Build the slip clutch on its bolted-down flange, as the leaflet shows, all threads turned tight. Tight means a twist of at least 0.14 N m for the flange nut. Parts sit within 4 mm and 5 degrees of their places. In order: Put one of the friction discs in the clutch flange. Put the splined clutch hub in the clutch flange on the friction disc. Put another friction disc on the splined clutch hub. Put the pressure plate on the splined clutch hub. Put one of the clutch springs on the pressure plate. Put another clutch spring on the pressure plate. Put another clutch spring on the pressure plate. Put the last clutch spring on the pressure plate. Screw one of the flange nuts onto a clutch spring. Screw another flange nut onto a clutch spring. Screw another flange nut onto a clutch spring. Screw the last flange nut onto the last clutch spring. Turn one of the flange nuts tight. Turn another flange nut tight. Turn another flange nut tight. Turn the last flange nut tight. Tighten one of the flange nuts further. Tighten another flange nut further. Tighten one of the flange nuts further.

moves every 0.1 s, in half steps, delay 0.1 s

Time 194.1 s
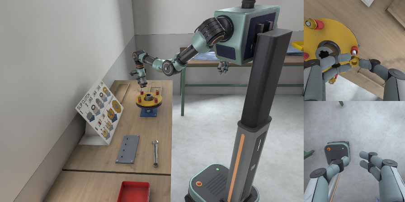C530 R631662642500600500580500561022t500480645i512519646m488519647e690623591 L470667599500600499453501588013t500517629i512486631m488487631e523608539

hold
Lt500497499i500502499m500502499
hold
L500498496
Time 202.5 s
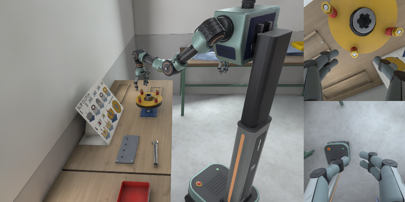C530 R631662642500600500580500561022t500480645i512519646m488519647e690623591 L470665599500600499446499416075t500551646i512460646m488457647e522608539

L501498498499396502500t500491500i500512500m500512500
L501498498498394504500t500491500i500510500m500512500
L501500498498388504500t500489500i500505500m500506500
L501500498498388504500t500488500i500504500m500506500
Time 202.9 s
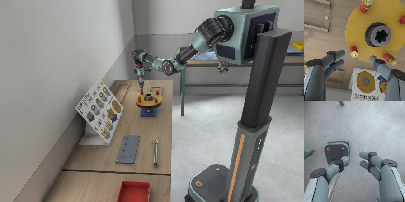C530 R631662642500600500580500561022t500480645i512519646m488519647e690623591 L470665599500600498518498402050t500540646i512474647m488471647e522608540

L501498498498384504500t500488500
L501498498498382504500t500497499i500504499m500505499
L501498498497382505500t500487496i500512497m500513496
L502500496499384506500t500497499i500501500m500502499
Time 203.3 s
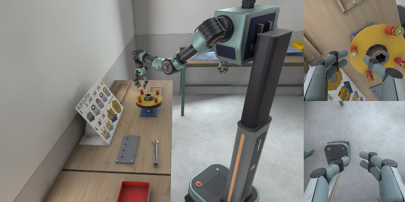C530 R631662642500600500580500561022t500480645i512519646m488519647e690623591 L470665599501600496585497447033t500528646i512478646m488477647e522607540

L504500497499388506500t500487497i500507498m500507498
L502502496497388505500t500502502i500494502m500494502
L500500500497396505500
L501500498499400506500t500505502
